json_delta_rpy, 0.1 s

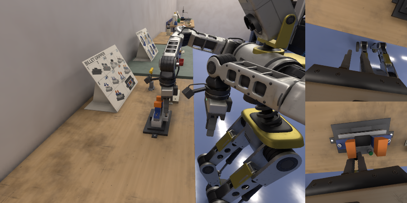R 417 4 89, 0 0 -100, -4 -100 0, 10. L 290 229 152, 0 0 -100, -17 -99 0, 26. Base. Camera 466 697 507, 1 -88 -48, -100 -2 0

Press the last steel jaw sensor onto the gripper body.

{"right": {"position": {"x": 0.0, "y": 0.0, "z": -1.3}, "grip": 0.00}}
